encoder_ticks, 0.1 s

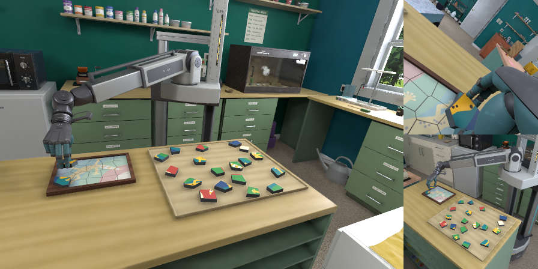R joints 35 78 220 50 -56 -76, 750 -318 67, 21 9 -97, 91 35 23, 42, tips 15 17 122, 23 77 123, 6 72 123, -8 28 65, -17 31 56. Torso joints 703. Base. Camera 1405 136 490, -92 0 -38, -4 100 9
2442,2935,220,2613,1405,1179,42,15,17,122,23,77,123,6,72,123,-8,28,65,-17,31,56,703,0,0,2048

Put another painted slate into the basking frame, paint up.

2447,2923,224,2638,1424,1161,27,15,29,119,23,74,122,6,64,121,-8,29,63,-16,31,57,703,0,0,2048
